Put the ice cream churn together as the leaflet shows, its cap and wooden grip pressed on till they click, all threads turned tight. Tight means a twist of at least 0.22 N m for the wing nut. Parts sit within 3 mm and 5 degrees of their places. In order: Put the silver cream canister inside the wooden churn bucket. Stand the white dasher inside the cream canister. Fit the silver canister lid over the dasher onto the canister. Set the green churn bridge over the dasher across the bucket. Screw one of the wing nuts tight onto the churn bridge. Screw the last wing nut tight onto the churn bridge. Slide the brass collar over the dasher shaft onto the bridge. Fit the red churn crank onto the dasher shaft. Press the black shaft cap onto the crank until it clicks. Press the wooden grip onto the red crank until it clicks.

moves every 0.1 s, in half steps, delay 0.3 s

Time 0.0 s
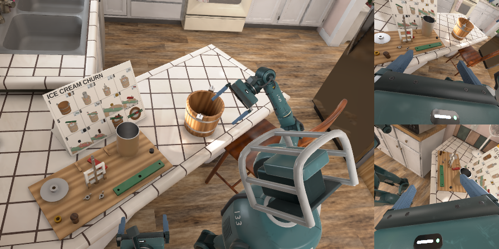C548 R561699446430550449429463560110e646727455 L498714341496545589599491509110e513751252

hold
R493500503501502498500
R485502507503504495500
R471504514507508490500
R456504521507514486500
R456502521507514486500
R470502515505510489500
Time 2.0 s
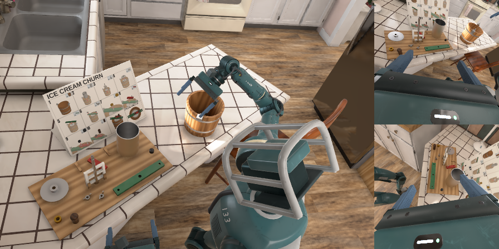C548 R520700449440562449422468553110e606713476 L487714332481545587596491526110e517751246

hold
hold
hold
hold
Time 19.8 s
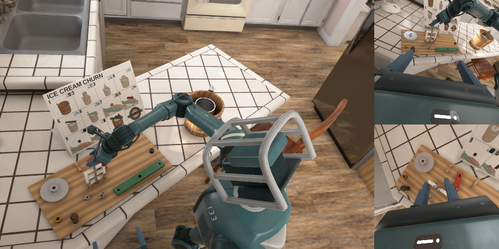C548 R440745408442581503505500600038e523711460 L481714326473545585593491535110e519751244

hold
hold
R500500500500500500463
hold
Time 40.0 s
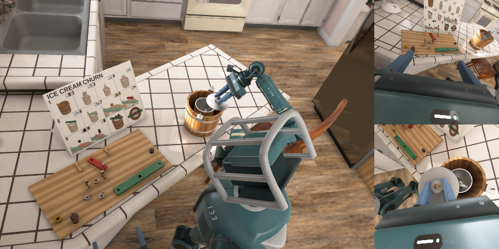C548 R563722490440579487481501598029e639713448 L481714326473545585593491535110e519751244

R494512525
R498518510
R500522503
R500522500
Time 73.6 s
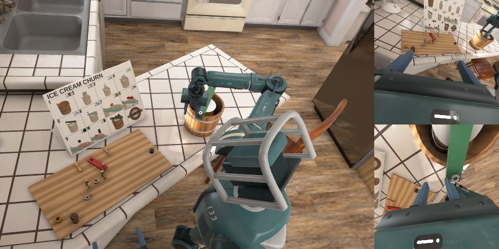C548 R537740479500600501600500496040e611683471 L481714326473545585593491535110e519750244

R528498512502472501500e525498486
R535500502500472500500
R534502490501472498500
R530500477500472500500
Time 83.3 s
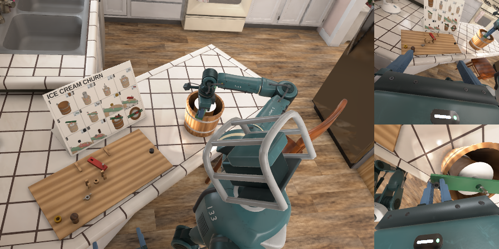C548 R548740479500600501501499600017e622684465 L481714326473545585593491535110e519750244

hold
hold
R502500501502506501528
hold
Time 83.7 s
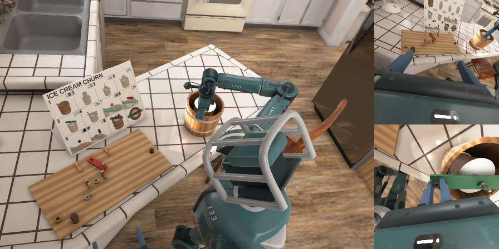C548 R548740479500600501510499599017e622684465 L480714326473545585593491535110e519750244

hold
R498500499500500500500
hold
hold
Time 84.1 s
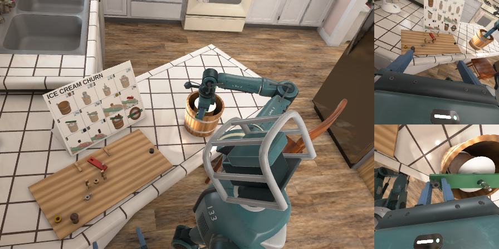C548 R548740479500600501512499599034e622683465 L481714326473545585593491535110e519751244

hold
hold
R500486500
R498468499500500500490e498508503
R489456495502498501500
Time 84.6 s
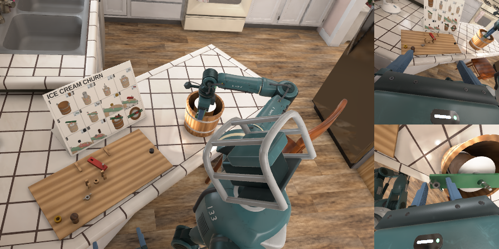C548 R548740479500600501512499599045e622684465 L481714326473545585593491535110e519751244

R474454489500496503500
R448474476500492507500
R425498465500488510500
R409514456500484510500
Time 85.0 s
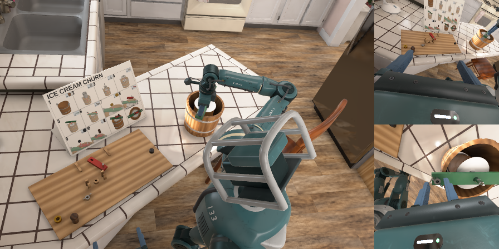C548 R545732478499600502511498599035e620685467 L481714326473545585593491535110e519751244

R401520450499482512500
R398522446499482512500
R402522444499482512500
R403522443500482510500
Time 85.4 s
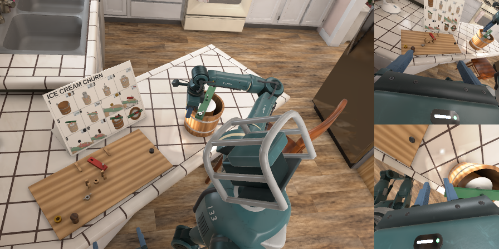C548 R527734469491600501500499600035e606690475 L481714326473545585593491535110e519750244

R403522443499482509500
R405522441497482508500
R409524439498480506500e395546500
R411524436499480504500
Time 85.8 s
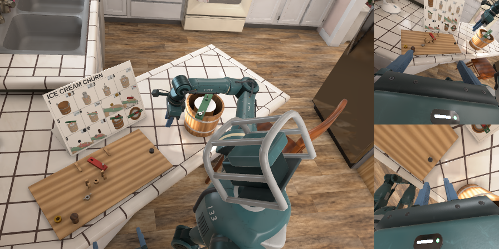C548 R506738456484599499486499599035e583701482 L481714326473545585593491535110e519750244

R412522434499480504500
R413524432500480503500
R416524432500480500500
R418524428500480500500
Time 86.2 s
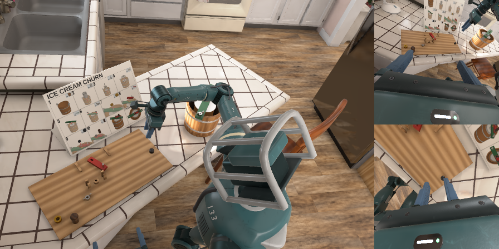C548 R486744442482598495472500596035e559711480 L481714326473545585593491535110e519750244

R419526427501480498500
R423526425502478497500
R424526423502478497500
R428526421503478495500
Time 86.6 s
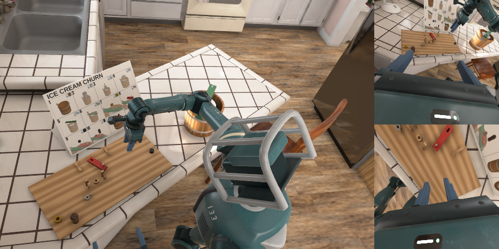C548 R468749427484598493458500591035e537717470 L481714326473545585593491535110e519750244

R431526420505478493500
R435526418506478492500
R438528418508478491500
R444528422508480491500
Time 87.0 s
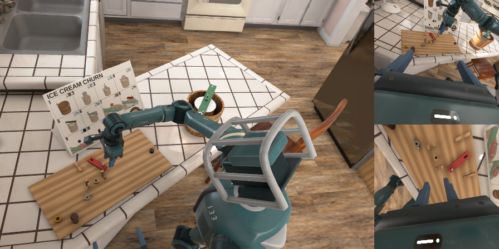C548 R453755409490599493443500582035e519719454 L481714326473545585593491535110e519750244

R454530434508482491500
R469534454506486495500
R482540473504492498500
R490540490
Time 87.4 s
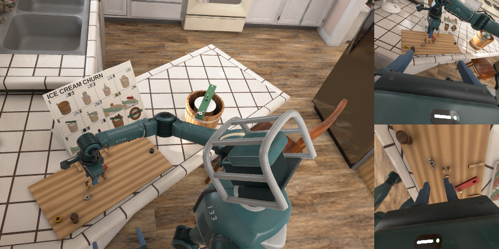C548 R441761392499600498432500573035e505716432 L481714326473545585593491535110e519750244

R495536497500500500500
R500528500
R499518502
R499508502
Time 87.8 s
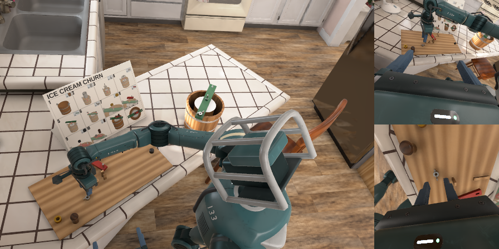C548 R439769388500600500429500570035e504718426 L481714326473545585593491535110e519750244

hold
hold
hold
R500510500500498500500
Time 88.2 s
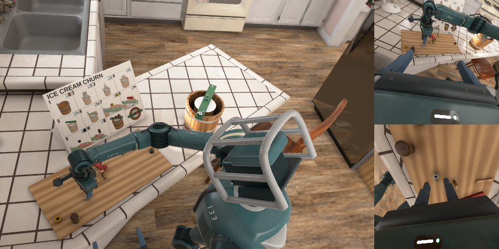C548 R439772388500600500429500570035e504719426 L481714326473545585593491535110e519750244

R501522498
R501536498
R501542498
R501538498
R500530500
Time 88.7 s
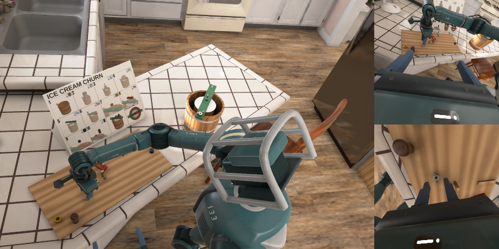C548 R439776388500600500428500570035e504721425 L481714326473545585593491535110e519750244

R500520500
R498514499
R498508499
hold
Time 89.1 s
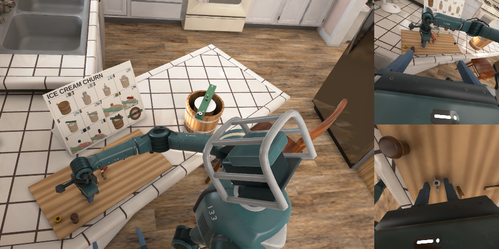C548 R439783388500600500428500570035e505724424 L481714326473545585593491535110e519750244

hold
R502500501500500500465
hold
R500500500
hold
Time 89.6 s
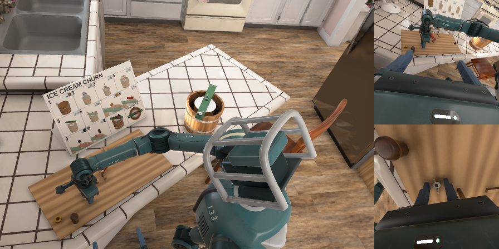C548 R439784388500600500428500570035e505724424 L481714326473545585593491535110e519750244

hold
hold
hold
hold
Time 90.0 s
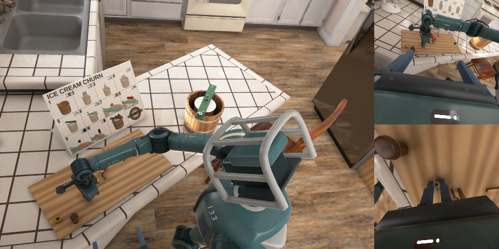C548 R439784388500600500428500570017e505724424 L481714326473545585593491535110e519750244

R500486500
R500468503
R502444511
R506430526
R512434552501504498500
R517446577501506498500
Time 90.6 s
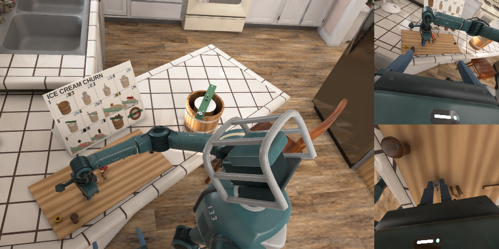C548 R439777389500600500428500570017e504722426 L481714326473545585593491535110e519750244

R523462594498506499500
R528472600498506499500
R531476602500506500500
R534474602501506498500
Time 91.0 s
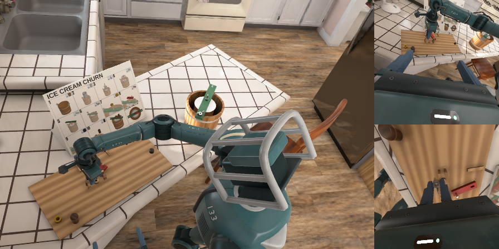C548 R442765404500600500431500572017e508717439 L481714326473545585593491535110e519750244

R538474600501508498500
R541476599500508500500
R544476599500508500500
R547476596501506498500
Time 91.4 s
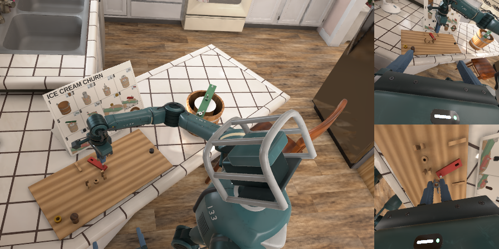C548 R450760426500600500434500576017e518715454 L481714326473545585593491535110e519750244

R550474593501506498500
R552474590500508500500
R556474590500508500500
R559474590500508500500
